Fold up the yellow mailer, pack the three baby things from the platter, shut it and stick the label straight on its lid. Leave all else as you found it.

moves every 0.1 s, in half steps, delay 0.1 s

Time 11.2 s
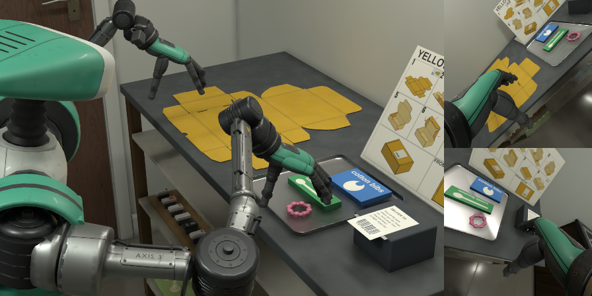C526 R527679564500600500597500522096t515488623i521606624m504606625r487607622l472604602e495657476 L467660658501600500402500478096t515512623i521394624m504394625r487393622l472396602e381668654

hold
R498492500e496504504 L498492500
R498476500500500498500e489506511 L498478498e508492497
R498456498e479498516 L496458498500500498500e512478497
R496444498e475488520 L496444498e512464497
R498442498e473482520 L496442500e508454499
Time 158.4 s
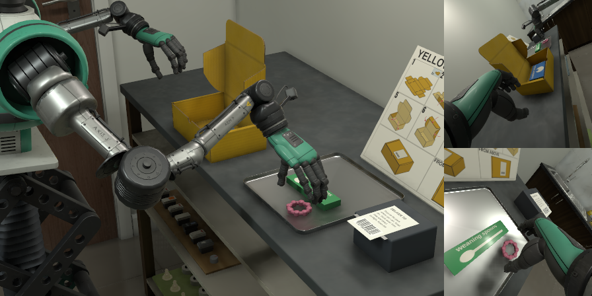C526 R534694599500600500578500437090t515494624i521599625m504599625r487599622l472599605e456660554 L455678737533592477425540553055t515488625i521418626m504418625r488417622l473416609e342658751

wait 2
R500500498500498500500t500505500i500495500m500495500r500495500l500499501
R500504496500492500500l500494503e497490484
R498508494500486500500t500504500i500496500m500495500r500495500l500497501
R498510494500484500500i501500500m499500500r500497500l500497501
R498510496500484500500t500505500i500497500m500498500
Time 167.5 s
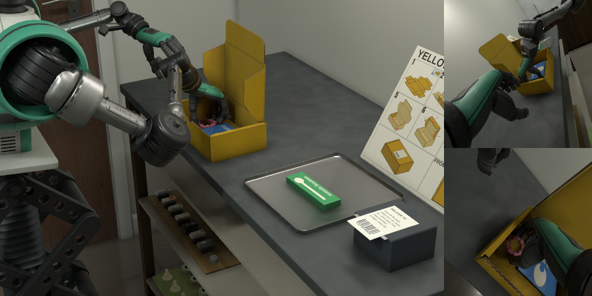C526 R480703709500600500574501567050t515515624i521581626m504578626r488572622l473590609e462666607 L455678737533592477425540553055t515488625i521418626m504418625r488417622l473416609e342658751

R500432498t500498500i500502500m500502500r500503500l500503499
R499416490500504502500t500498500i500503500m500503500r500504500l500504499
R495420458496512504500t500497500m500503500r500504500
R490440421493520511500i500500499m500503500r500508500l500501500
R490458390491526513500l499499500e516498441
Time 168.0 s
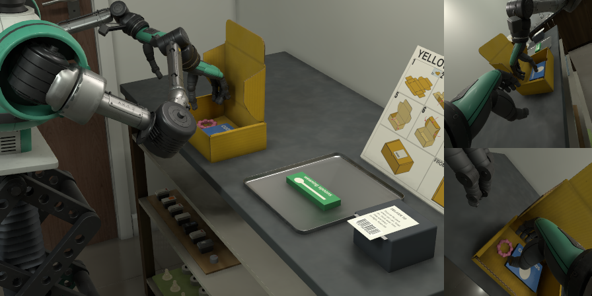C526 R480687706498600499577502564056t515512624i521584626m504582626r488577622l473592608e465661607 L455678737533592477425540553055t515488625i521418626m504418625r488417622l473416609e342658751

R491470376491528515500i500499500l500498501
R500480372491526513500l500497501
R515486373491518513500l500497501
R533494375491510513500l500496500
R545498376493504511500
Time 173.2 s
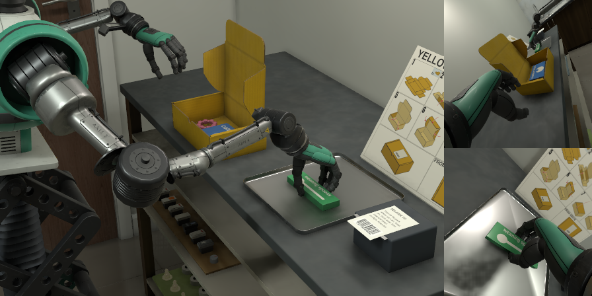C526 R542704616499600500587501549040t516519624i521573625m504573625r487572622l473570609e456657550 L455678736533592477425540553055t515488625i521418626m504418625r488417622l473416609e342658751

R498412500
R490396505500500502500e515464491
R463400519498500506500
R430424535495502510500
R405458549493502513500
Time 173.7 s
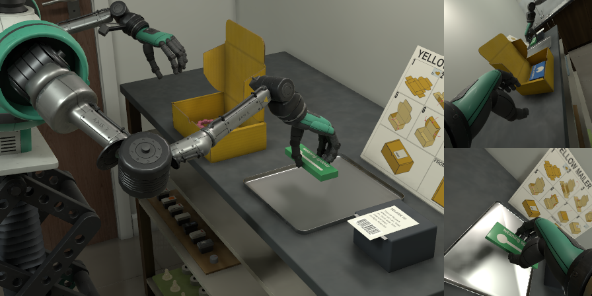C526 R540684618498600499587502549040t516519624i521573625m504573625r487572621l473570609e459650548 L455678736533592477425540553055t515488625i521418626m504418625r488417622l473416609e342658751

R392486556493502515500t499518497
R386502561493504517500
R384504561491504517500
R387502567491502517500
R391502572493502515500
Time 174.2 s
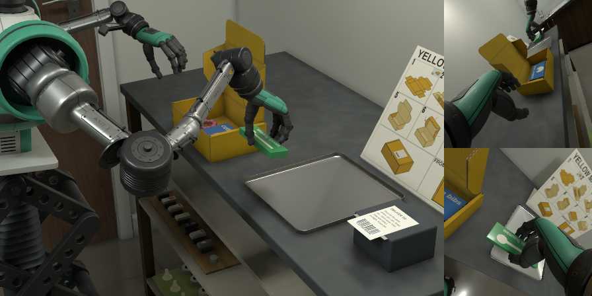C526 R512679631487599493588515546040t515518624i521573625m504573625r487572621l473570609e460651550 L455678736533592477425540553055t515488625i521418626m504418625r488417622l473416609e342658751

R402500586
R415500597
R428500608502500498500
R438500615504500494500
R445500618505500492500e518518607
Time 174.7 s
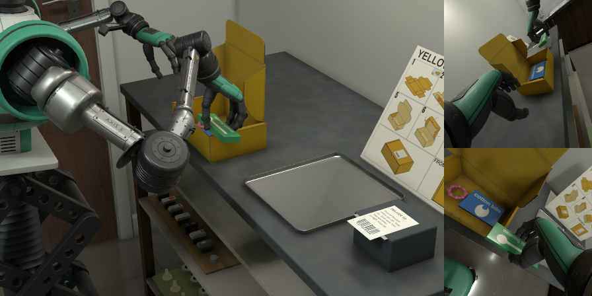C526 R489679653482598491587521544040t515518625i521573625m504573625r487572621l473570609e465659568 L455678736533592477425540553055t515488625i521418626m504418625r488417622l473416609e342658751

R451500618505500490500e512510605
R470506613507500487500e507504596
R496510603507500485500
R530518580509500485500
R554526556509500485500
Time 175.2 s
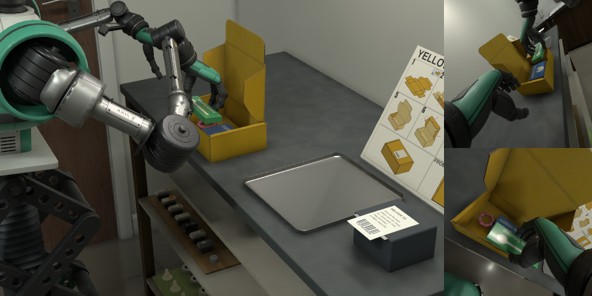C526 R479680682491599495589510545040t515518625i521573625m504573625r487572621l473570609e468662593 L455678737533592477425540553055t515488625i521418626m504418625r488417622l473416609e342659751

R555544532507500489500
R537558517506500494500
R519568507
R506568500502500498500
R502556496
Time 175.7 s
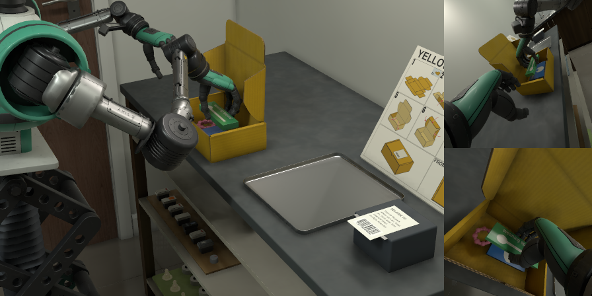C526 R489691691499600500589501545040t515518625i521573625m504573625r487572621l473570609e466664597 L455678737533592477425540553055t515488625i521418626m504418625r488417622l473416609e342658751

R502538496
R502518498
hold
hold
hold
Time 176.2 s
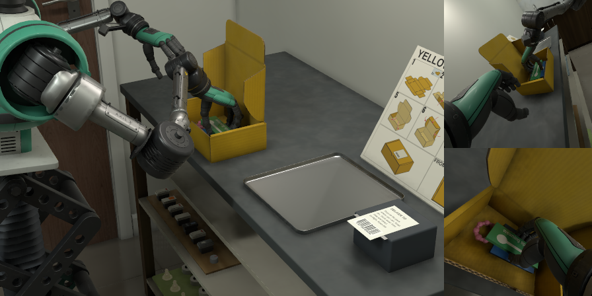C526 R490700691499600500589501545040t515518625i521573625m504573625r487572621l473570609e464667595 L455678737533592477425540553055t515488625i521418626m504418625r488417622l473416609e342658751

hold
R500492500t499514497i499493499m500497499r501498500 L508508493491512493500
R500482500t500505500i500498500m500499500r500499500e508488501 L517518487485524487500
R500470500t500499500i500501500m500501500r500501500l500501500 L525526482479534482500
R500458500t500499500m500501500r500501500l500502500 L529526480478536480500
R496434500502500496500t500499500i500502500m500502500r500502500l500503500 L530528478476538480500
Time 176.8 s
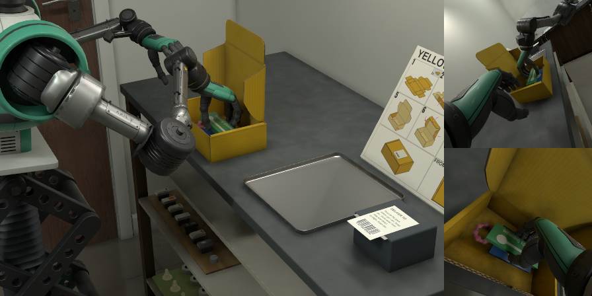C526 R489696691499600500589501545043t515516625i521574625m504574625r487573622l473570609e465665595 L459681733536585461440553560055t515488625i521418626m504418625r488417622l473416609e349665748

R486412503503500490500t500498500i500502500m500502500r500503500l500503500 L530528476476536480500
R466406507510500477500t500495500i500505500m500505500r500507500l500507500 L528534474481530483500
R450410508517498463500t500493500i500508500m500508500r500509500l501511500 L524538474487524487500
R450416508523496456500t500495500e508488493 L516538479493514492500
R466418507527492456500e511484485 L511534483
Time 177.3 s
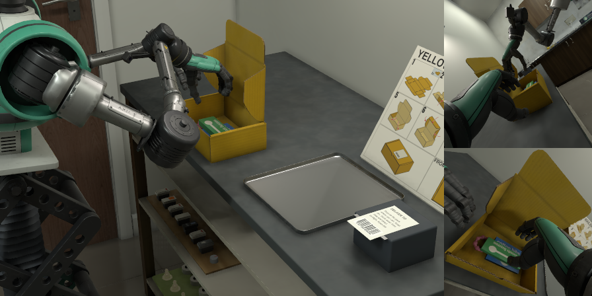C526 R483674692519598510587479545056t515510625i521582626m504582626r487582622l473581609e467662597 L466690726534571438466570562055t515488625i521418626m504418625r488417622l473416609e368673741

R488424507527486458500l499503500 L505530490
R506428506527482458500 L502524496
R518430505527478460500t500501500l499503500 L500520500
R522432504527476460500 L500522500
R529432506527476460500e506482441
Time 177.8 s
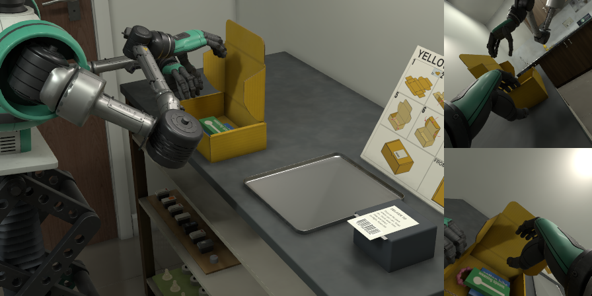C526 R484654695548579537565439545059t515509625i521584625m504583625r487584622l472586609e470658589 L467695725535570438467571562058t515488625i521416625m504414625r488417622l473416609e371675738

R539438511527478462500e504482450 Li500503500m500506500
R558456524526482466500e502490468 L502514496502500504500i500505500m500508500
R577478534522488472500e497502488 Lm500509500
R579496536517494481500e496508506 Li499506500m500510500
R567506531513496487500e497510514 Lm500511500
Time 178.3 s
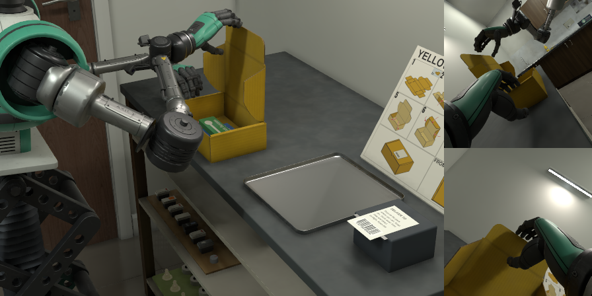C526 R497641701561553559537415537059t515510625i521584625m504584625r487584622l472587609e470655580 L467696725535569437468572561059t515488625i521415625m504413625r488417622l473416609e371675738

R540510519 Li499507500m500511500
Lm500512500
R504502502 Li500507500m500513500
hold
Li500507499m501513499
Lm501514499
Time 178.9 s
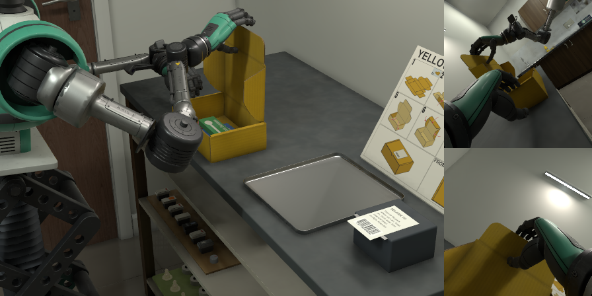C526 R504642705562548562533412534059t515510625i521584625m504584625r487584622l472587609e470656582 L467695725535569437468573561057t515488625i521417625m504415626r488417622l473416609e371675738

R506500502
R506500504 L502518498m500515499
Li500506500m500515498
Lm500516498
hold
Lm500516497
R504510502504500496500 Lm500517497
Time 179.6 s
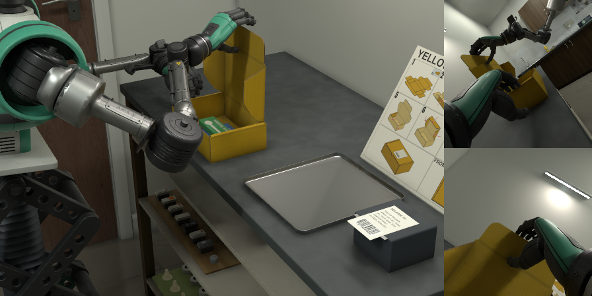C526 R504642705562548562533412534059t515510625i521584625m504584625r487584622l472587609e470656582 L467695725535569436468573561056t515488625i521418625m504416626r488417622l473416609e371675738

R504528504511500489500 Li501506500
R500536504517500483500 Lm500518497
R490528501522500476500
R492518501526500472500e472540506 Lm500518496
R503516508530500470500e479530520 Li501505500
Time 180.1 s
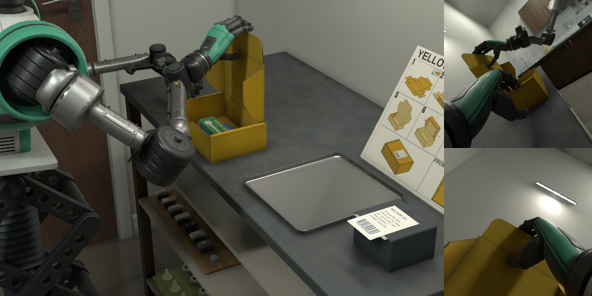C526 R503646705568530567521405521061t515510625i521587625m504584625r487584622l472587609e465664582 L467695724535569436468573561056t515488625i521419625m504416626r488417622l473416609e371675738

R511520513530500468500i500499500m500499500r500499500l500499500e488520531 Lm501518496
R511524513530500470500t501506500i500496500m500498500r500495500l500498501 Lm501518496
R503530508524498476500t502511499i500493500m500497499l500497501 Li501504500
R496536504513498487500t502513499i500492500m500497499
R492544501t501505500i500494500m500499500l501495501 Lm500519496
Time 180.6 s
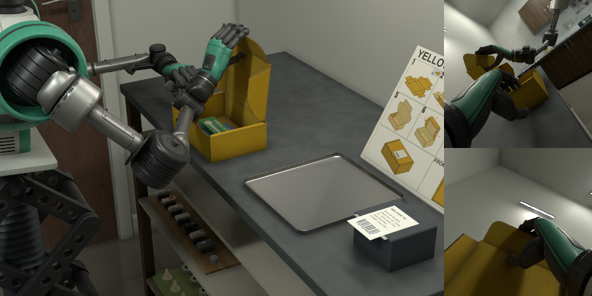C526 R503648706571497570497400498052t515517624i521587625m504581625r487581622l472592608e462669588 L467695724535569437468573561055t515488625i521419625m504417625r488417622l473416609e371675738

R492548497t499491500i500497500m500503500r500505500l501494501
R490544497496498506500r500506500l500494502 Li500503501
R488540495493500509500i500497500m500503500r500504500
R487526493489502513500t500497500l500494502 Li500503500
R493500490483504519500l501494501
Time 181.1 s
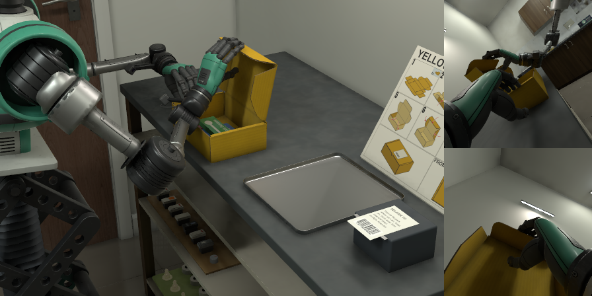C526 R500658704571501570500400501059t515511624i521585625m504584625r487585622l472588609e460672587 L467695725535569436468573561055t515488625i521419626m504417625r488417622l473416609e371675738

R495478490480504524500 Lm501519495
R493470488476504528500i500497500 Li500502500
R483476485472502532500e504488472 Lm501519496
R468486480470500534500i500499500l499499500e510482471
R454496475468500534500l499500500e512478475 Lm501520496
